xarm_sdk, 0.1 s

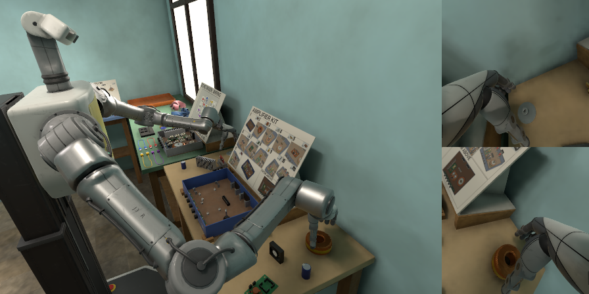R 681 -390 63, 0 0 -100, 87 49 0, 104, tips 9 -10 133, 25 112 135, 6 113 135, -11 113 131. L 708 344 54, -1 0 -100, -97 -25 1, 104, tips 9 10 133, 25 -112 135, 6 -113 135, -11 -113 131. Base. Camera 214 -849 684, 31 84 -44, 92 -38 -8
right.set_servo_cartesian([681.5, -389.6, 62.8, -179.8, -0.1, 119.5])
right.set_gripper_position(850)
right.move_thumb(8.7, -10.1, 133.0)
right.move_index(24.8, 112.3, 134.9)
right.move_middle(6.5, 112.7, 135.3)
right.move_ring(-11.4, 113.2, 131.3)
left.set_servo_cartesian([707.9, 343.7, 53.6, 179.7, 0.0, -75.2])
left.set_gripper_position(850)
left.move_thumb(8.8, 10.0, 133.1)
left.move_index(24.9, -112.4, 134.9)
left.move_middle(6.4, -112.6, 135.3)
left.move_ring(-11.4, -113.3, 131.3)
base.move(0.0, 0.0, 0.0)

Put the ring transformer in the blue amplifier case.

right.set_servo_cartesian([681.4, -389.2, 62.7, -179.8, -0.1, 119.5])
right.move_thumb(8.8, -9.9, 133.1)
right.move_index(24.9, 112.2, 134.9)
right.move_middle(6.5, 112.7, 135.4)
right.move_ring(-11.4, 113.0, 131.4)
left.set_servo_cartesian([708.1, 343.5, 40.5, 180.1, -0.1, -75.2])
left.move_thumb(8.8, 9.9, 133.1)
